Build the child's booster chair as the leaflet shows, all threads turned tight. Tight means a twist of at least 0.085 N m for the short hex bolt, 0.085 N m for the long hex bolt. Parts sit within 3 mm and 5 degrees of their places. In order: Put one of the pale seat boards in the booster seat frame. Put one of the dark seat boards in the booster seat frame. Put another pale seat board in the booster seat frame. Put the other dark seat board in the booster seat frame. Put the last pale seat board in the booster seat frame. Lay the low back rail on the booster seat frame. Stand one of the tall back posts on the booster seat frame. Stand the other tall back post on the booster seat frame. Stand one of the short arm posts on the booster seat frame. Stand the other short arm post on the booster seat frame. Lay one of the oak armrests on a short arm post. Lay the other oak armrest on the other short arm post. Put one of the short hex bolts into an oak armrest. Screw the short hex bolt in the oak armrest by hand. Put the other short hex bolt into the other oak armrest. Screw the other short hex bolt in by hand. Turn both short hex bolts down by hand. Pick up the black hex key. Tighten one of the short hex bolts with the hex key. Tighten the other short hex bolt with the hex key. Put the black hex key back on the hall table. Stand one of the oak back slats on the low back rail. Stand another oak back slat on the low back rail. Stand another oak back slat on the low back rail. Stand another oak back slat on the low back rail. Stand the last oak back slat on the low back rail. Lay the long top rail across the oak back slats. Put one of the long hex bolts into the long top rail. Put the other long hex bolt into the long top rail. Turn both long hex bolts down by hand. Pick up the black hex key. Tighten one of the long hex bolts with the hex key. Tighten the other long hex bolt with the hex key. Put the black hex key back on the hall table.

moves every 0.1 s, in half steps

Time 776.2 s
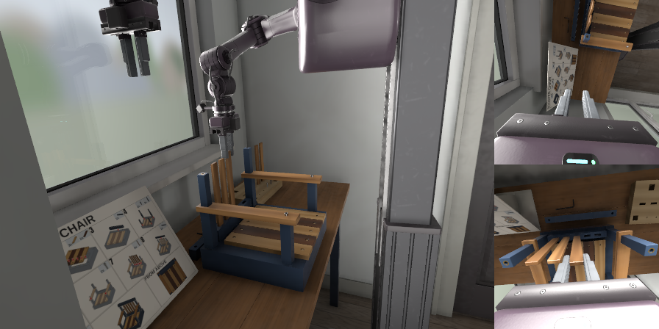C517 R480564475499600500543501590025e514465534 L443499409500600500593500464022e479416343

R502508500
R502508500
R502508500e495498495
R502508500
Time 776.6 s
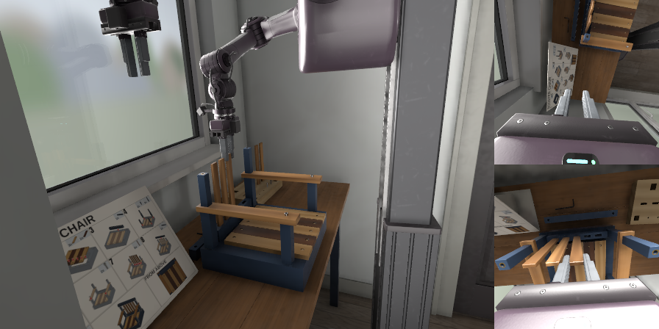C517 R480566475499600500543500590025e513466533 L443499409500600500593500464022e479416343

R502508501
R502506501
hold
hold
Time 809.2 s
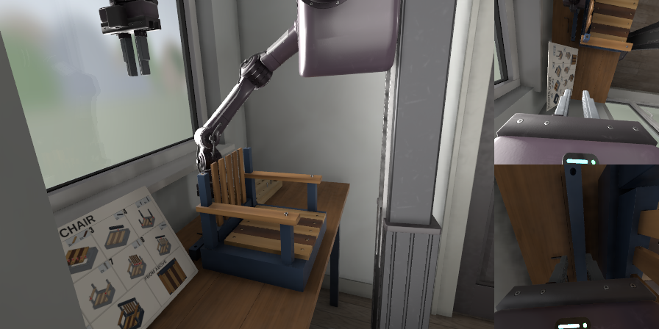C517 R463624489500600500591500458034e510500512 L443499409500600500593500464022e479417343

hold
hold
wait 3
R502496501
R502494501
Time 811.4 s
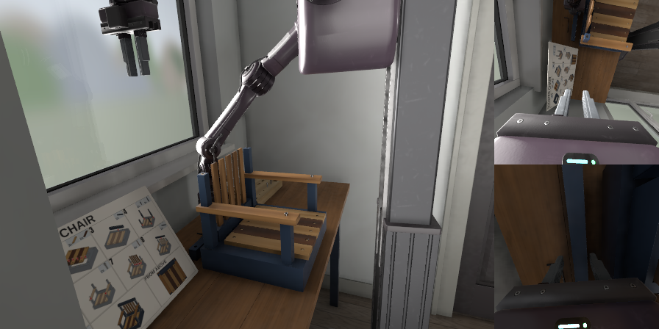C517 R463633489500600500591500458050e511506503 L443499409500600500593500464022e479416343

R504528499
R502514501
hold
hold
hold
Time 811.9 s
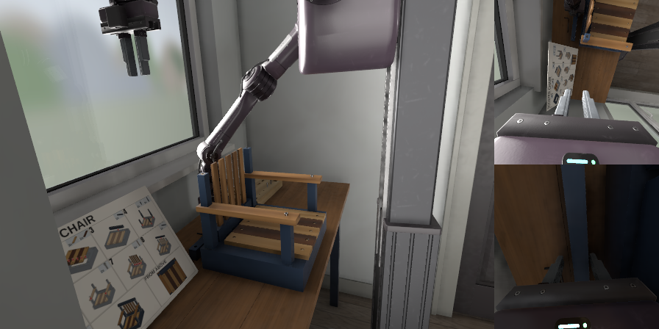C517 R463637489500600500591500458050e512509496 L443499409500600500593500464022e479416343

hold
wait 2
R506496500
hold
hold
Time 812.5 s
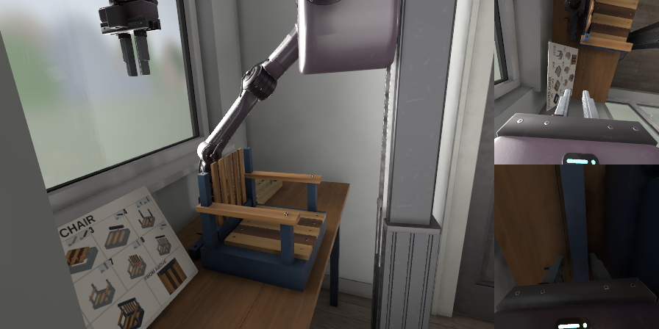C517 R464636489500600500591500458050e512509497 L443499409500600500593500464022e479416343

hold
R504496499500500500460
R504496499500500500460
R502496500500500500460
R502498501500500500460
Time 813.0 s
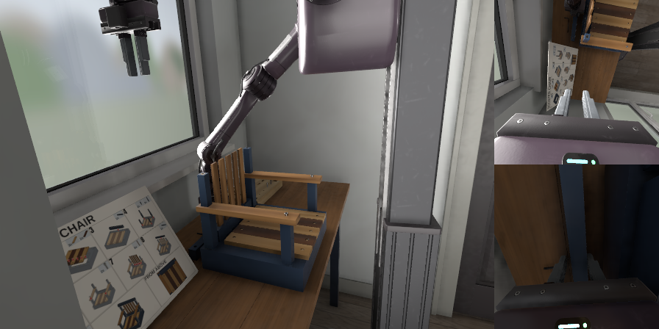C517 R464636489500600500591500458030e512509497 L443499409500600500593500464022e479416343

R502498501500500500470
hold
R504486501
R502464501
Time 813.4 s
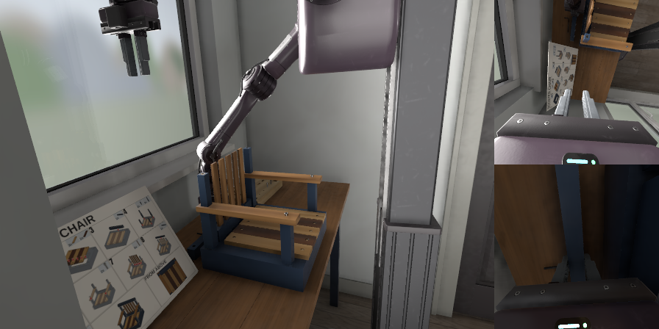C517 R464636489501600500591499458028e511508498 L443499409500600501593500464022e479416343

R495436505
R489410507
R485396508e488434565
R487392507e489432554
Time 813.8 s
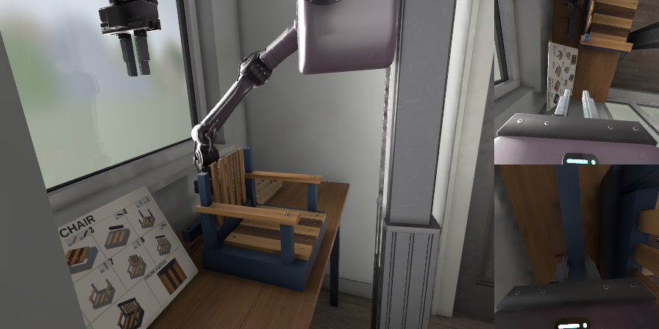C517 R461618490500600500591500458028e510496514 L443499409500600500593500464022e479416343

R491392506500500500500e496436549
R497390503e501440545
R500390500e504442540
R502390500e505444534
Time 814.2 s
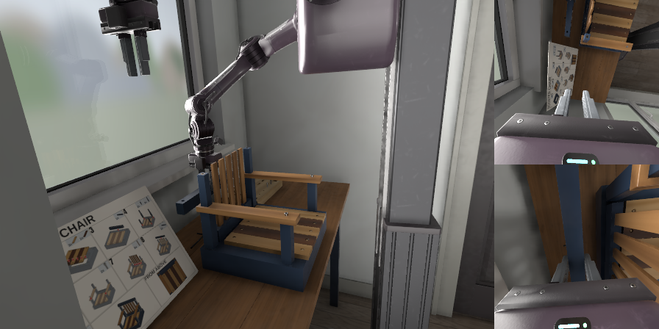C517 R459594491500600500591500458028e510482526 L443499409500600500593500464022e479416343

R504392499e505448528
R504392499e503448522
R504390499e505448519
R503390497e509450518
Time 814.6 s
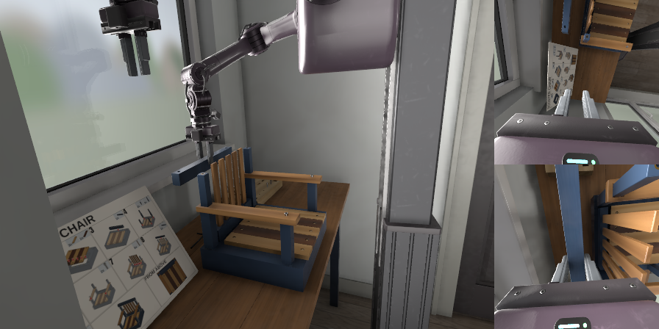C517 R460570491500600500591500458028e513470532 L443499409500600500593500464022e479416343

R510398491e505444511
R523410484e501430504
R542434469e500422500
R566464450e499448496
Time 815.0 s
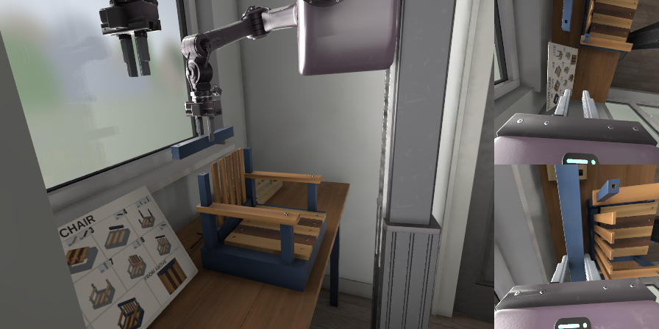C517 R463552488500600500591501458028e514455535 L443499409500600500593500464022e479417343

R578490441e497480495
R578512443
R557524457
R528534479
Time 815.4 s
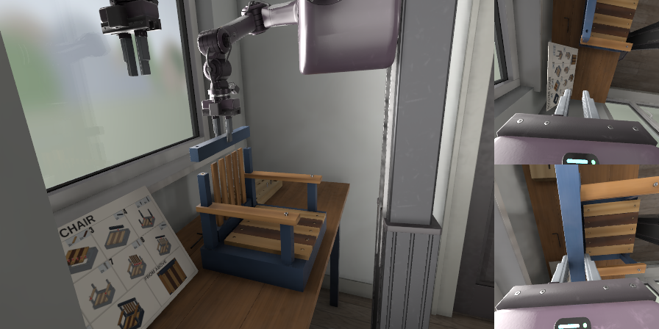C517 R479552476500600500591500458028e513454534 L443499409500600501593500464022e479416343

R509530494
R504514499
hold
hold
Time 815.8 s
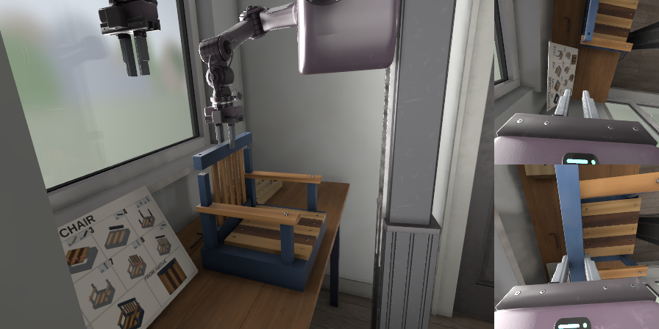C517 R480557475500600500591500458028e513457533 L443499409500600500593500464022e479416344

hold
hold
hold
hold
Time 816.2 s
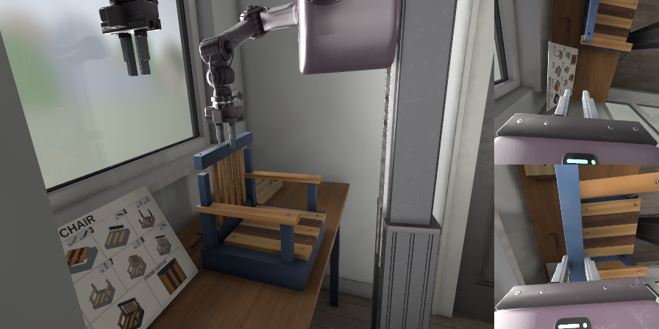C517 R481557474500600500591500458028e513457533 L443499409500600500593500464022e479416343

hold
hold
R502500500
R500502500
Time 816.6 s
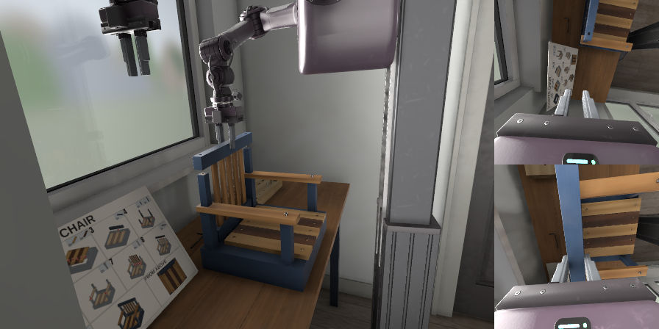C517 R480557474500600500591500458028e512457533 L443499409500600500593500464022e479416343

R500506500
R502508500
R502508500
R502506500
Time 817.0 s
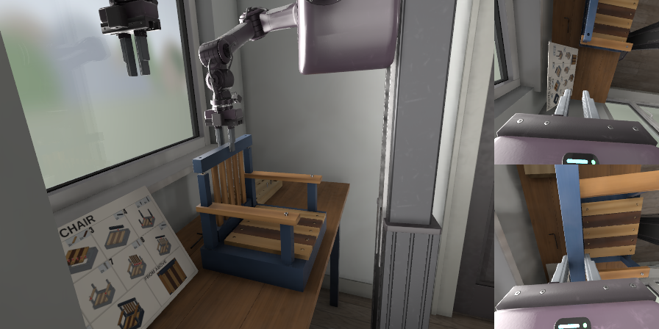C517 R480559475500600500591500458028e512458533 L443499409500600500593500464022e479416343

R502506500
R502506500
R504506499
R504508499
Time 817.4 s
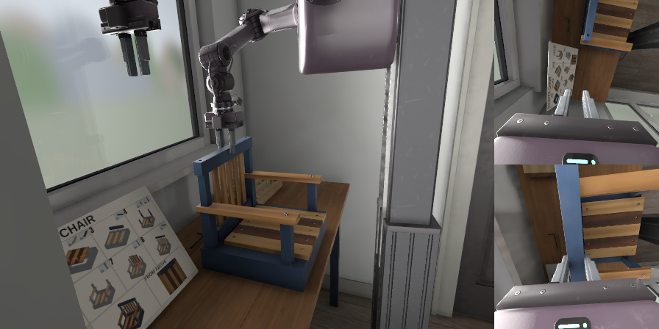C517 R480561474500600500591500458028e512459532 L443499409500600500593500464022e479416343

R502506500
R502498500
hold
hold
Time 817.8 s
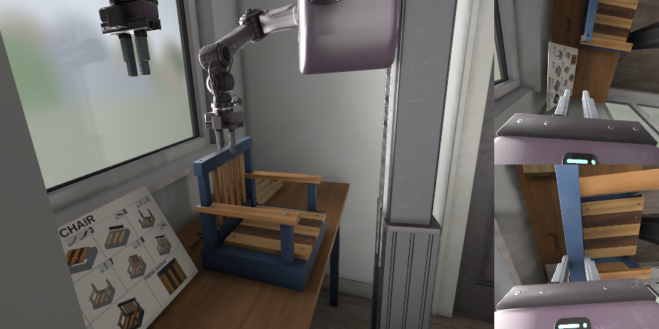C517 R480561474500600500591500458028e512460532 L443499409500600500593500464022e479416344

hold
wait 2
R502498501500500500512
hold
hold
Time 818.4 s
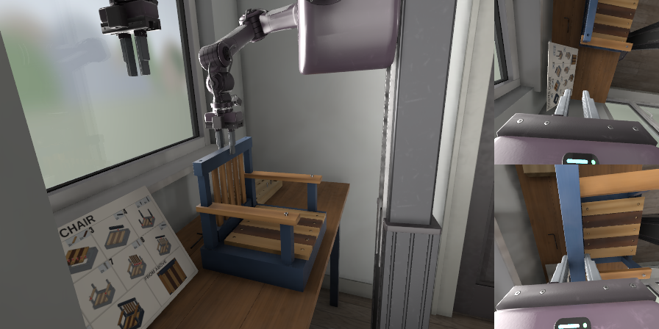C517 R480561474500600500591500458036e512460532 L443499409500600500593500464022e479416343

hold
R504496499
R504480499
R502460501
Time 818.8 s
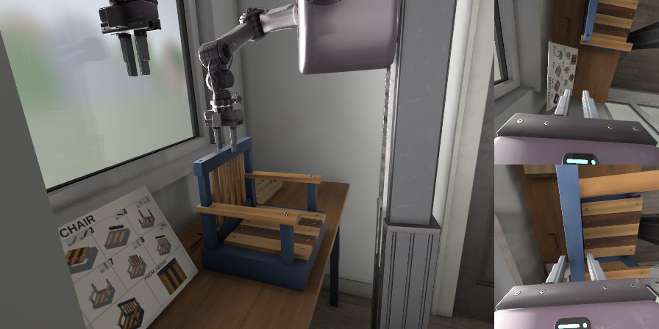C517 R480558474500600500591500458040e512459533 L443499409500600500593500464022e479416343

R503444503
R506436507502496500500
R513438526502488500500e522446515
R518446547500480500500e542440528
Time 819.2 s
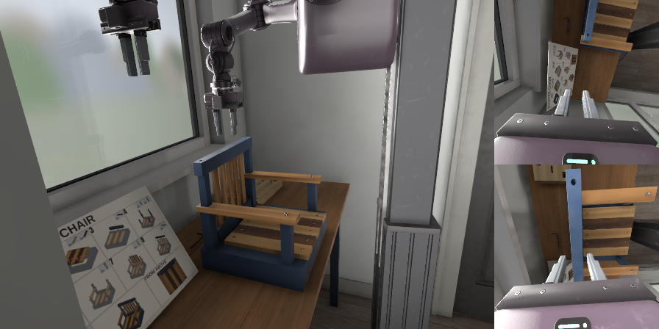C517 R481545479500600501593500464040e516450535 L443499409500600501593500464022e479416343

R526470568500472500500e558466541
R531498583500466500500e568496549
R533516589500464500500e572510548
R533522589500462500500
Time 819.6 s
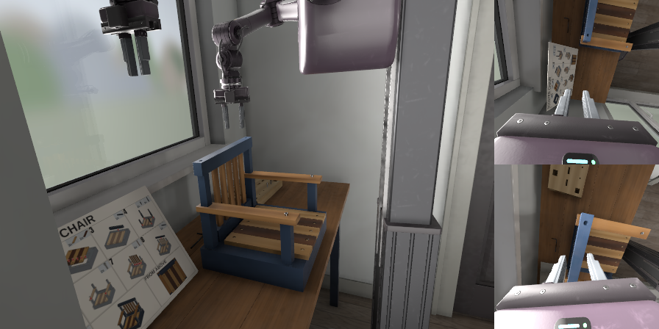C517 R488545497500600500599500489040e531447546 L443499409500600500593500464022e479416343

R532524587500462500500
R532524585500462500500
R532522585502462500500
R534522584502462500500
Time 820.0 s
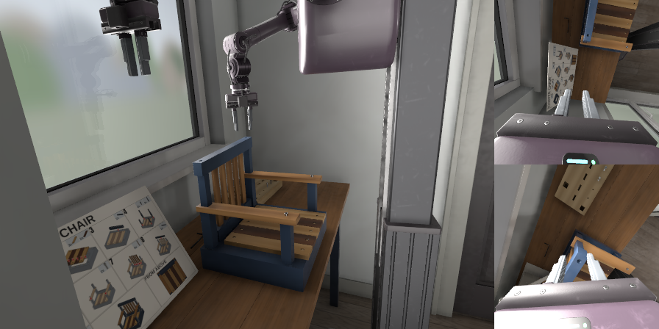C517 R495551516500600500598500518040e549451553 L443499409500600500593500464022e479416343

R532522585500462500500
R532522587500462500500
R532524587502462501500
R532524585502462501500e555528505
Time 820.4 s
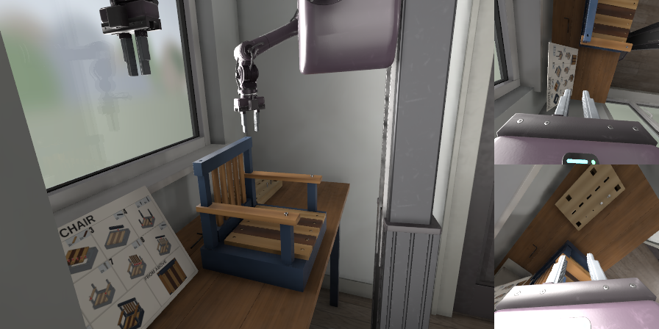C517 R502556535499600500589500545040e565456555 L443499409500600500593500464022e479416344

R532522585500462500500
R532522585500462500500
R529522583502462500500
R531526583502462500500
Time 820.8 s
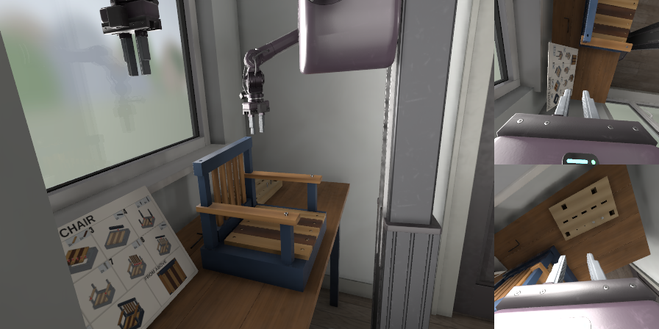C517 R508561552500600500575500566040e575460555 L443499409500600500593500464022e479416344

R531538583500462502500
R530552579500464502500
R526568568502468500500
R520582553502474500500e455518503
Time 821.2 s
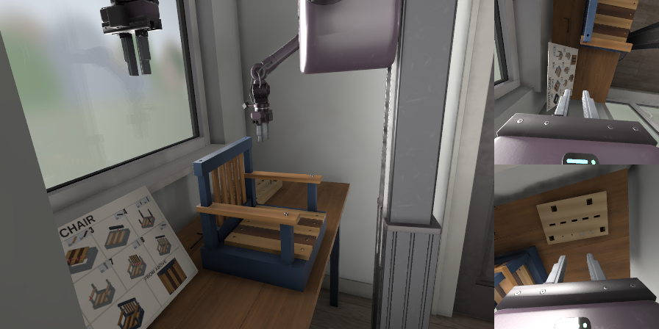C517 R515573570500600500555500584040e574461555 L443499409500600500593500464022e479416344

R513594536500484502500e451530500
R507600519500490502500e442540498
R505604505e433546494
R501604498
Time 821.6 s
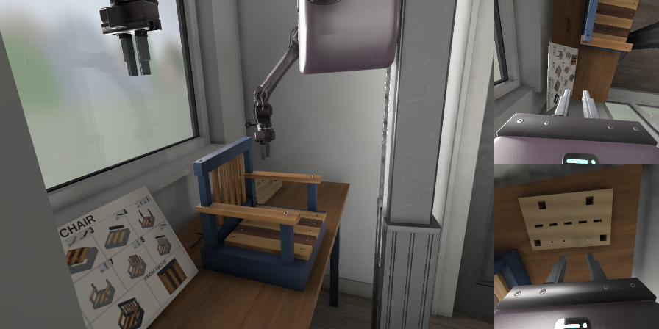C517 R517599576500600499547501588040e562469554 L443499409500600500593500464022e479416344

R501600496
R501596496
R501576496
R501550496
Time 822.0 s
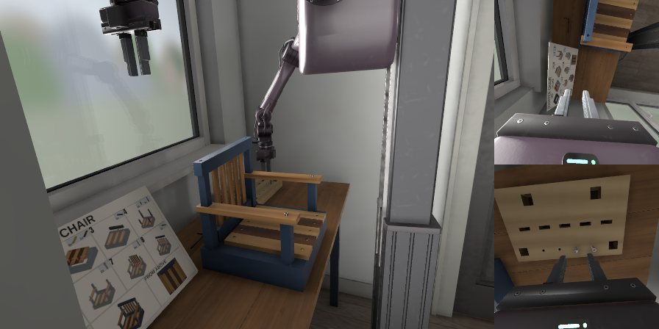C517 R517618576500600499547501588040e551483550 L443499409500600500593500464022e479416343

R501522498
R501504498
hold
hold
hold
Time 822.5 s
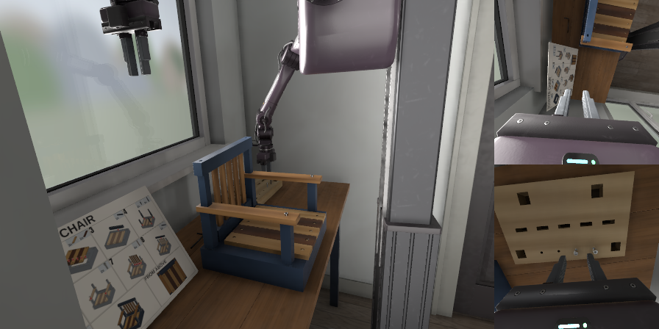C517 R517620576499600500547501588040e549486548 L443499409500600500593500464022e479416343

hold
R500498498
hold
hold
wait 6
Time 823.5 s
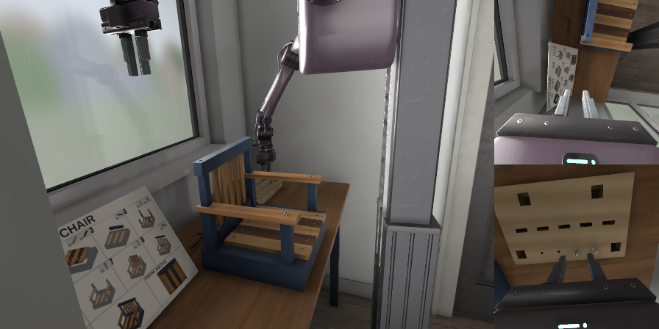C517 R516620576499600500547500588040e549486548 L443499409500600500593500464022e479416344

R501502496500500500484
R501508496
R501510496
R501512496
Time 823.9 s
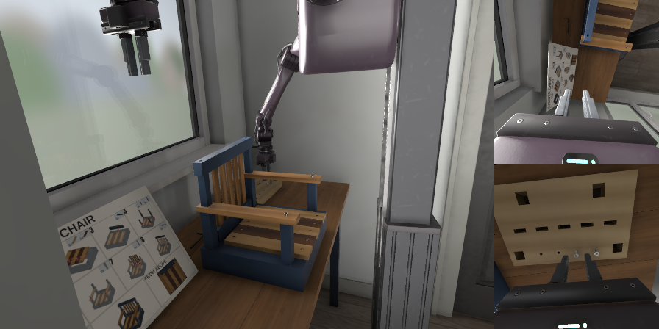C517 R516622575499600500547501588024e548488547 L443499409500600500593500464022e479416344

R501514496501500498500
R503514497
R503516497
R501518498
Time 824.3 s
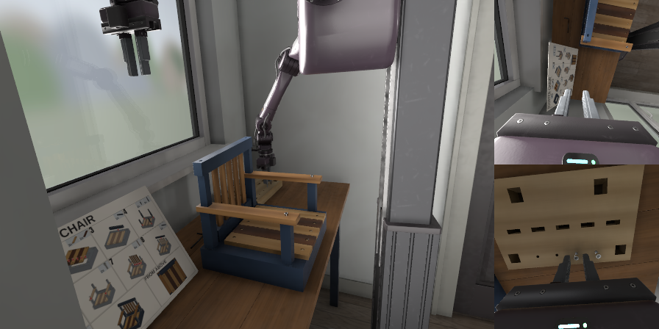C517 R516626575501600500547500588024e546492545 L443499409500600500593500464022e479416344

R499512496
hold
R501496498
hold
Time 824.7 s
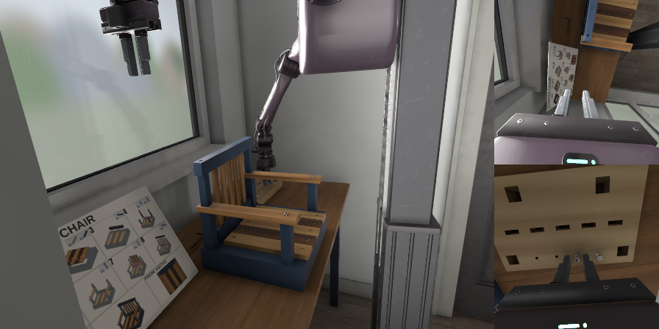C517 R516627575501600500547500588024e545494544 L443499409500600500593500464022e479416344

R501496498500500500476
hold
hold
hold
hold
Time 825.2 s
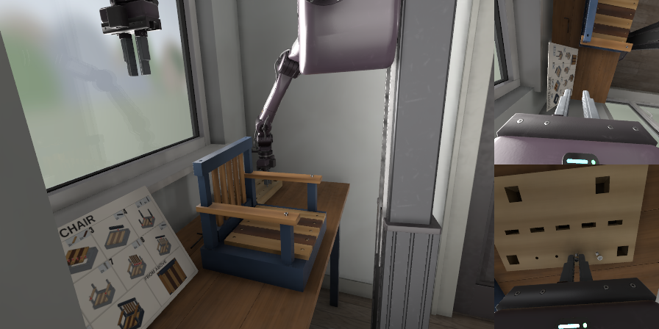C517 R516627575501600500547500588008e545494544 L443499409500600500593500464022e479416344

R501498498
R501496498
R501480498
R501464498
R503456497
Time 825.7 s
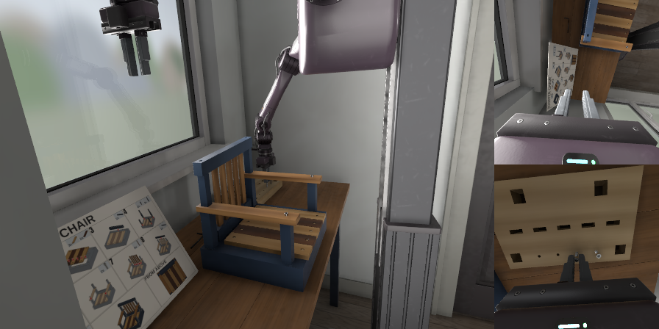C517 R516624575501600500547500588008e547490546 L443499409500600500593500464022e479416344

R503452497
R502440500
R501430498
R499414494
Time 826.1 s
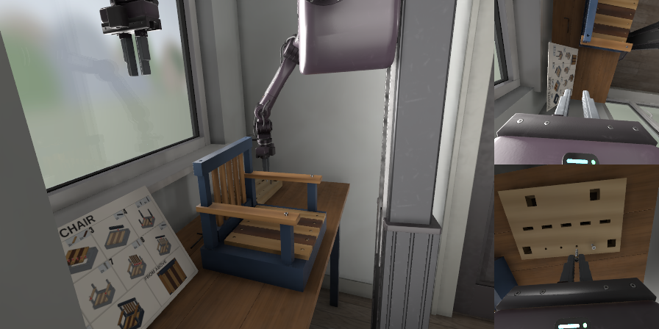C517 R516611575500600500547500588008e553479552 L443499409500600500593500464022e479416344

R498398490500498500500
R490394478500492500500
R482400463500488500500e539456509
R473410449500482500500e522466505
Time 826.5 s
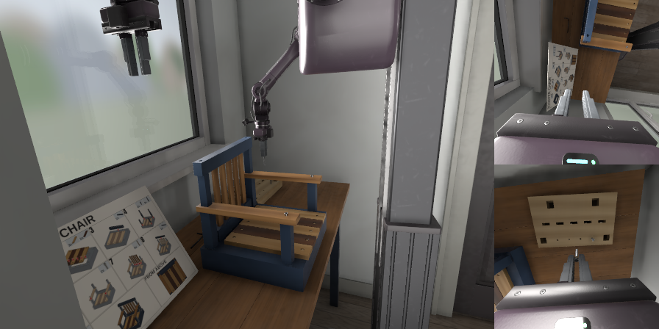C517 R514589571500600501543500590008e566467555 L443499409500600500593500464022e479416344

R465422435500478498500
R457438422500474498500
R454452415500470500500
R453460411500468500500
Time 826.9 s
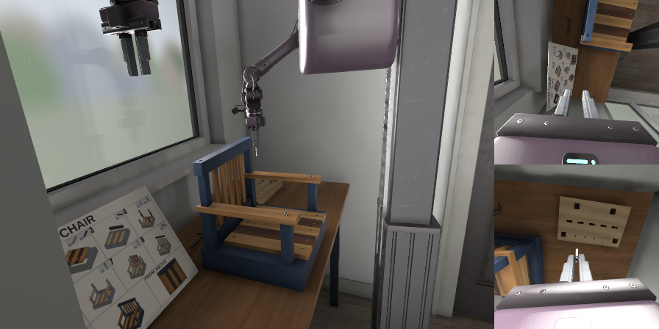C517 R506576557500600501527499596008e566463555 L443499409500600500593500464022e479416344

R450462410500468500500
R452466409500468500500
R452466409498468500500e432486493
R452466407498468500500e427484488
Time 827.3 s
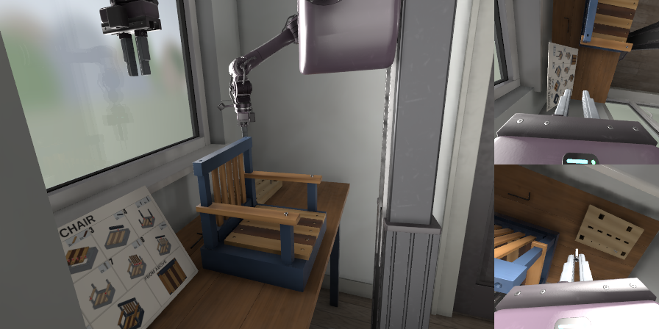C517 R493567535500600500499500600008e555461554 L443499409500600500593500464022e479416344

R450464410500468500500e423490482
R452466409500468500500
R452464409500468500500
R450464408500468500500
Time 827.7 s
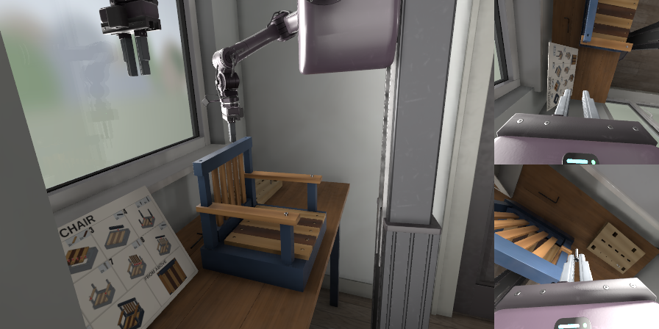C517 R482560516500600500474500597008e539459550 L443499409500600500593500464022e479416344

R452466409500468500500
R454466409500468500500
R454466409500468500500e423482449
R460466407500468500500e422468437
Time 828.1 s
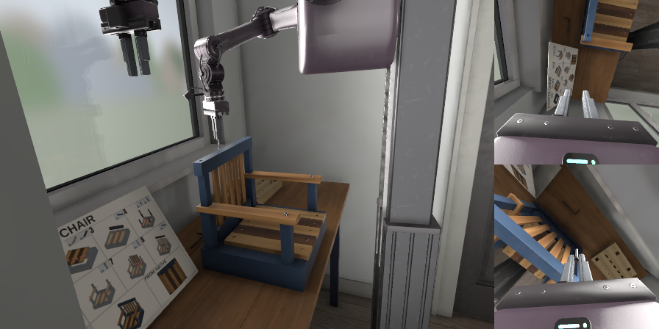C517 R470553495500600501451500587008e521456541 L443499409500600500593500464022e479416344

R465464404498468500500e429458431
R475464401498468500500
R483466399500468502500e445470429
R491466399500466502500e450464424
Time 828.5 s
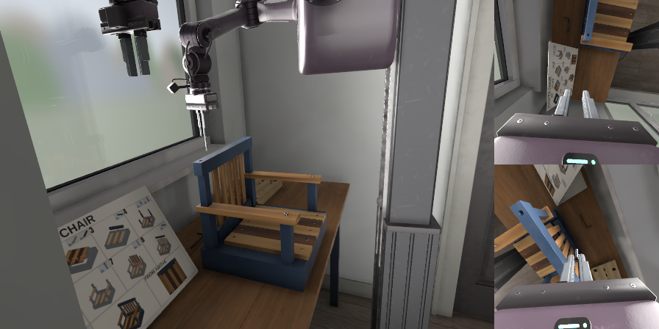C517 R464545474500600500431500572008e507448526 L443499409500600500593500464022e479416343

R497466400500466500500e455472423
R505468398498468500500e463482427
R510470401498468500500
R510482409500472500500
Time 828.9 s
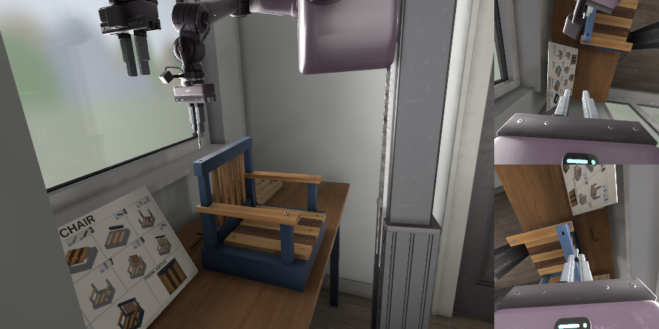C517 R463538451499600500415499552008e499442510 L443499409500600500593500464022e479416343

R511498423500476500500
R509518454498486500500
R505532486
R503526503
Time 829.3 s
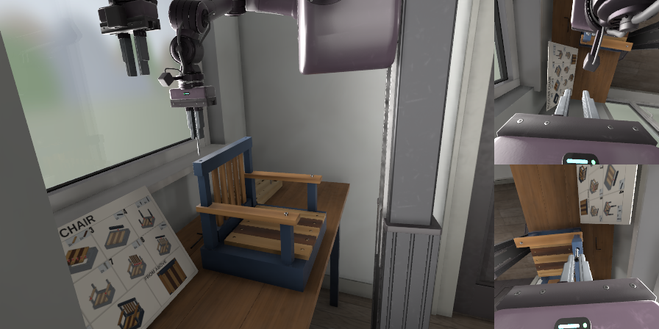C517 R464542439500600500409500542008e495444501 L443499408500600501593500464022e479416344

R503508505500500500500
hold
hold
hold
